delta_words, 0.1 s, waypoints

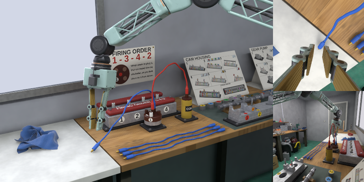R -192 543 1296, -12 97 -22, 88 0 -48, 24. Camera 653, -1 29 96, 100 3 0

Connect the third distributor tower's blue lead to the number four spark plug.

R left 9 down 38 near 32 tipnear 3 cw 13 tipleft 3 open 1
